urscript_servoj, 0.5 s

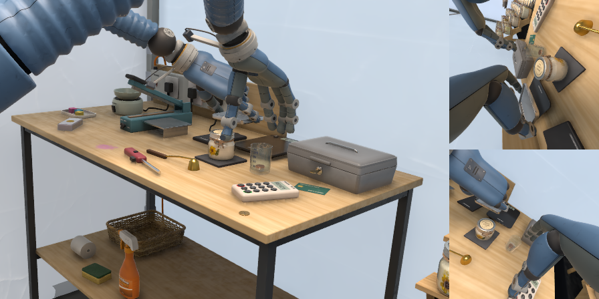R joints 129 17 43 85 97 44 -115, 831 -124 143, 0 0 -100, 100 0 0, 154, tips 26 -17 196, 37 167 199, 7 168 200, -22 168 194. L joints 116 11 31 60 18 -15 -122, 1010 109 118, 72 11 -69, -15 99 0, 77, tips 25 -5 198, 27 -145 200, 11 -72 101, -18 -69 90. Torso joints 179. Camera -172 -1029 459, 68 68 -27, 72 -70 5
servoj([2.2514, 0.2958, 0.7531, 1.4874, 1.6919, 0.7686, -2.0120]) # right
rq_move(0) # right
set_thumb([0.026, -0.017, 0.196]) # right
set_index([0.037, 0.167, 0.199]) # right
set_middle([0.007, 0.168, 0.200]) # right
set_ring([-0.022, 0.168, 0.194]) # right
servoj([2.0283, 0.1842, 0.5438, 1.0514, 0.3146, -0.2652, -2.1231]) # left
rq_move(126) # left
set_thumb([0.025, -0.005, 0.198]) # left
set_index([0.027, -0.145, 0.200]) # left
set_middle([0.011, -0.072, 0.101]) # left
set_ring([-0.018, -0.069, 0.090]) # left
set_torso([0.179])

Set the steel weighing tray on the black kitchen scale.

servoj([2.2524, 0.2975, 0.7542, 1.4890, 1.6938, 0.7692, -2.0138]) # right
servoj([1.8007, 0.0269, 0.5600, 0.6836, 0.3050, -0.3438, -2.1070]) # left
rq_move(151) # left
set_thumb([0.025, -0.021, 0.199]) # left
set_index([0.028, -0.129, 0.201]) # left
set_middle([0.011, -0.072, 0.102]) # left
